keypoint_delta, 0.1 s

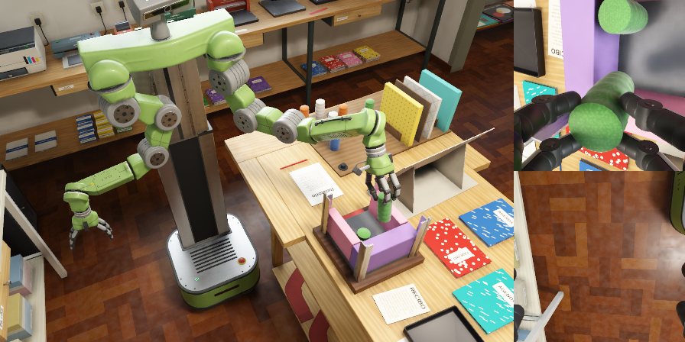R -738 1264 927, -11 99 -8, 91 14 40, 126, tips 18 -74 147, 18 74 147, -18 74 147, -18 -74 147. L 357 960 829, 23 88 -40, -35 46 82, 29, tips 19 23 146, 18 -22 146, -18 -20 146, -18 21 146. Base. Camera 2070, -4 70 71, 100 6 0

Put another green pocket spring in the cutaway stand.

R500500500500500500500500500t500500500i500500500m500500500r500500500 L499529497506493493496509517t499495498i501508498m501506498r501492497 B500500500
